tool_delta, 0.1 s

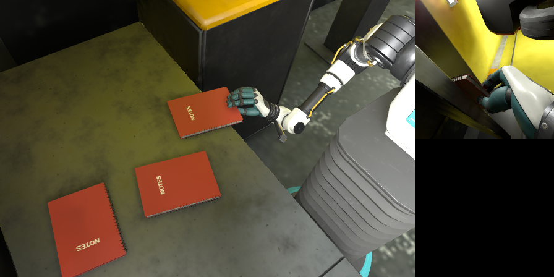R 109 823 673, -100 4 -8, -4 -100 -1, 7, tips 16 36 124, 21 57 125, 5 58 125, -13 58 122, -28 54 109. Camera 1730, 3 83 55, 100 -4 0

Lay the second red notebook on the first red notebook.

R500500500500500501493t504538479i499480490m500489495r501493497l500500500
